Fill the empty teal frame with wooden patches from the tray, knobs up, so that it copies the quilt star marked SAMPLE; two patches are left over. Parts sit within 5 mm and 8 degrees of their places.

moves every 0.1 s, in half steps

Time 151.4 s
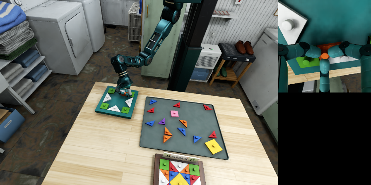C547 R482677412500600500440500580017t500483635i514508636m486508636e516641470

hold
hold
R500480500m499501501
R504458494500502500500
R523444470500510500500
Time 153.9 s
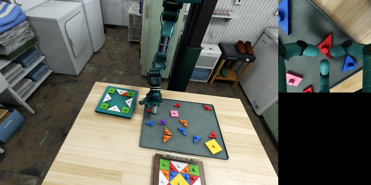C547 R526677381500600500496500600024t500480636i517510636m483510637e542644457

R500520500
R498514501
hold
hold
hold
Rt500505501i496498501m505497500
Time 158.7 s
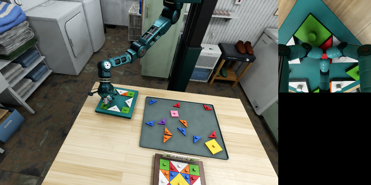C547 R455676395500600500497500600009t500487635i511506636m489506636e502617458

R497506499
R497504499
R497502499
hold
hold
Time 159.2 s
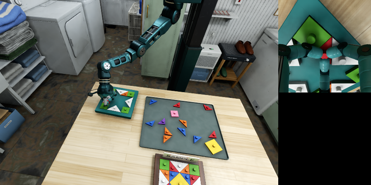C547 R454677394500600499498500600009t500487636i511506636m489506636e501616458

hold
R500500500t500506496i490494492m510494492
R500498500t500500499i499500500m501500500
Rt500499500i501500500m499500500
Rt500498500i502501500m499501500
R500498500t500498500m498501500
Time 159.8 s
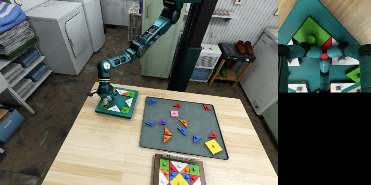C547 R454677394500600500497500600012t500485636i513507637m488507637e501616458

Rt500497500i502501500m498501500
Rt500494500i505503500m494503500
Rt500496500
hold
hold
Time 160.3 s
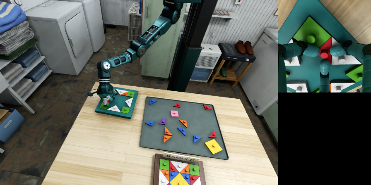C547 R454676394500600499497500600024t500480636i517510636m482510637e501616458

R501476497
R508454493500498500500t500500501
R534444472500494500500
R564452454502492499500
R584466440502490499500
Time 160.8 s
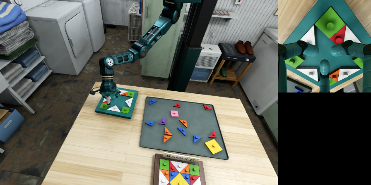C547 R463666388500600500493500600024t500480637i518510636m482510637e505616455

R594482437502488499500
R597494440500488500500
R598498444500488500500
R602500449500488500500
R603500450500488500500
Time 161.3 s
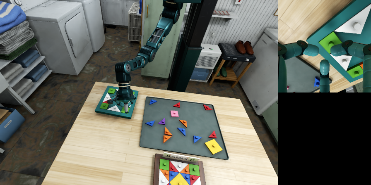C547 R488664373499600500483500598024t500480637i518510636m482510637e517618447

R605502456500488500500
R606500458499488498500
R606500464499488498500
R608498468500488500500
R612500473500488500500
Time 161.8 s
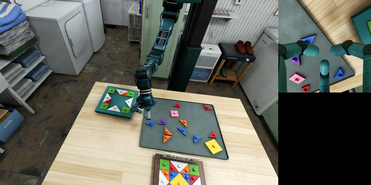C547 R515664363499600500472500596024t500480637i518510636m482510637e531620441

R613500477500488500500
R613500481500488500500
R612500486500488500500
R612500490499488498500
R613502494499488498500
